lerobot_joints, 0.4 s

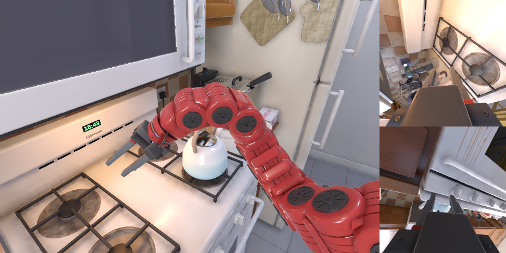R joints 53 -5 -24 19 27 -33 46, 535 85 845, 45 89 -8, -86 41 -30, 35. L joints 45 16 -25 31 -81 -34 -102, 419 625 1160, 13 75 -64, -11 -63 -77, 36. Torso joints 729. Camera 19 502 1483, 86 -12 -50, -15 -99 -2
{"right_j1.pos": 53.2, "right_j2.pos": -5.3, "right_j3.pos": -24.3, "right_j4.pos": 18.7, "right_j5.pos": 26.8, "right_j6.pos": -33.4, "right_j7.pos": 45.7, "right_grip.pos": 44, "left_j1.pos": 45.2, "left_j2.pos": 16.2, "left_j3.pos": -24.9, "left_j4.pos": 31.1, "left_j5.pos": -80.6, "left_j6.pos": -33.7, "left_j7.pos": -101.6, "left_grip.pos": 44, "t1.pos": 728.9}

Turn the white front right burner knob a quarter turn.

{"right_j1.pos": 56.4, "right_j2.pos": -14.3, "right_j3.pos": -23.9, "right_j4.pos": 21.2, "right_j5.pos": 33.1, "right_j6.pos": -31.7, "right_j7.pos": 41.9, "right_grip.pos": 44, "left_j1.pos": 45.6, "left_j2.pos": 16.1, "left_j3.pos": -25.0, "left_j4.pos": 31.1, "left_j5.pos": -80.2, "left_j6.pos": -33.6, "left_j7.pos": -101.5, "left_grip.pos": 44, "t1.pos": 729.0}
